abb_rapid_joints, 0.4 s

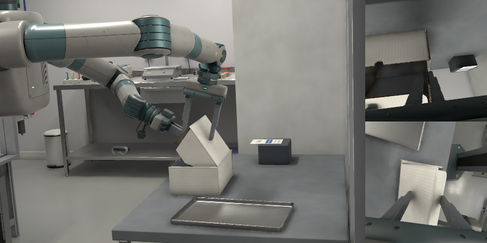R joints 91 -3 -103 67 110 -81 -13, 590 123 1029, -23 5 -97, -95 19 24, 80. L joints 44 61 -83 132 -10 -62 86, 584 254 973, 85 -15 -50, 16 99 -2, 16. Torso joints 832. Base. Camera 687 -1629 1366, -8 98 -17, 100 7 -6
T_ROB_R: MoveAbsJ [91.2,-2.6,-103.4,67.1,110.1,-80.5,-12.5], vmax, fine, tool0;
T_ROB_R: g_MoveTo 80.4;
T_ROB_L: MoveAbsJ [44.2,60.7,-82.8,131.8,-9.9,-62.2,86.3], vmax, fine, tool0;
T_ROB_L: g_MoveTo 15.7;
Set_torso [831.8];
Set_base [0.0,0.0,0.0];

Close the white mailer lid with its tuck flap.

T_ROB_R: MoveAbsJ [92.2,-2.3,-104.8,70.7,106.5,-77.7,-9.1], vmax, fine, tool0;
T_ROB_R: g_MoveTo 73.0;
T_ROB_L: MoveAbsJ [40.6,66.0,-82.5,136.3,-13.5,-61.5,88.2], vmax, fine, tool0;
Set_base [0.1,0.2,0.0];
